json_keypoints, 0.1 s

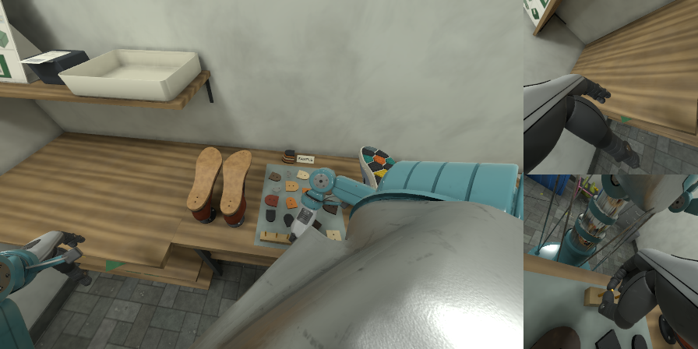R 191 -296 44, 0 -1 -100, -17 98 -1, 0, tips 18 36 107, 19 54 108, 6 43 74. L 482 184 187, 0 0 -100, -100 0 0, 96, tips 15 12 123, 21 -106 124, 4 -106 125. Base. Head -42 49. Camera 109 -52 629, 48 -44 -76, -67 -74 0
{"right": {"points": [190.8, -295.3, 164.3, 192.4, -305.8, 44.4, 188.9, -286.1, 44.3], "thumb": [17.9, 36.1, 106.6], "index": [19.0, 54.0, 108.2], "middle": [6.1, 43.5, 74.4]}, "left": {"points": [482.3, 183.6, 306.6, 424.3, 183.6, 186.6, 540.3, 183.6, 186.6], "thumb": [15.1, 12.0, 123.1], "index": [21.2, -105.7, 124.2], "middle": [4.1, -106.2, 125.3]}, "base": [0.0, 0.0, 0.000], "head": [-0.739, 0.859]}

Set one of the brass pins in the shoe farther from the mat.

{"right": {"points": [190.8, -295.3, 172.0, 192.4, -305.8, 52.0, 188.9, -286.1, 51.9], "thumb": [17.6, 37.5, 104.9], "index": [19.1, 52.0, 106.6], "middle": [6.1, 43.5, 71.9]}, "left": {"points": [482.2, 183.5, 306.6, 424.3, 183.5, 186.6, 540.3, 183.5, 186.6]}, "head": [-0.737, 0.859]}
